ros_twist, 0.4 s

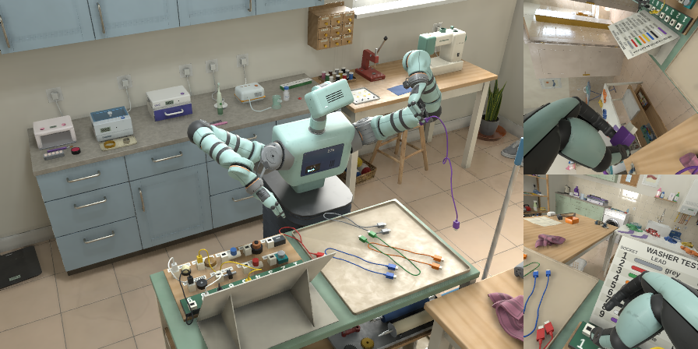R 430 -334 245, 0 50 -86, 100 0 0, 16, tips 12 20 104, 13 59 105, 6 36 62. L 513 151 530, 59 27 -76, -42 91 0, 5, tips 16 -27 104, 13 -51 106, 6 -38 52. Base. Camera 1702 -921 1320, -77 32 -55, 39 92 -2

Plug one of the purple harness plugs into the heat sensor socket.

right_twist: {linear: {x: 0.000, y: -0.001, z: 0.000}, angular: {x: 0.00, y: 0.00, z: 0.00}}
right_gripper: {position: 0.016}
right_thumb: {thumb_x: 0.000, thumb_y: 0.000, thumb_z: 0.000}
right_index: {index_x: 0.000, index_y: 0.000, index_z: 0.000}
right_middle: {middle_x: 0.000, middle_y: 0.000, middle_z: 0.000}
left_twist: {linear: {x: -0.166, y: -0.190, z: 0.077}, angular: {x: 0.00, y: 0.01, z: -0.32}}
left_gripper: {position: 0.000}
left_thumb: {thumb_x: 0.000, thumb_y: 0.000, thumb_z: 0.000}
left_index: {index_x: 0.000, index_y: 0.000, index_z: 0.000}
left_middle: {middle_x: 0.000, middle_y: 0.000, middle_z: 0.000}
cmd_vel: {linear: {x: 0.000, y: 0.000}, angular: {z: 0.000}}
